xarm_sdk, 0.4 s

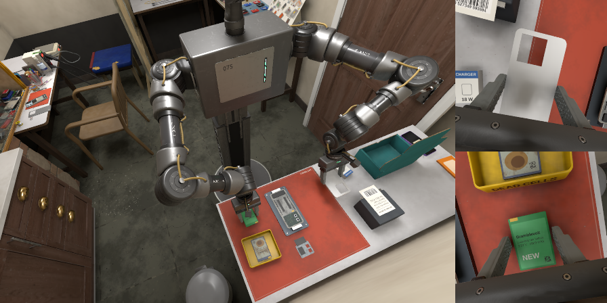R 464 -137 25, 29 0 -96, 1 -100 0, 64. L 470 246 104, 32 0 -95, 1 -100 0, 75. Base. Camera 744 -252 940, -57 13 -81, 35 93 -9
right.set_servo_cartesian([463.6, -137.4, 24.6, 179.9, -17.1, 0.7])
right.set_gripper_position(493)
left.set_servo_cartesian([469.9, 245.7, 104.1, -180.0, -18.5, 0.6])
left.set_gripper_position(581)
base.move(0.0, 0.0, 0.0)

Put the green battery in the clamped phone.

right.set_servo_cartesian([463.4, -137.2, 31.5, 179.9, -17.1, 0.7])
right.set_gripper_position(354)
left.set_servo_cartesian([469.9, 245.8, 104.1, -180.0, -18.5, 0.6])
left.set_gripper_position(495)
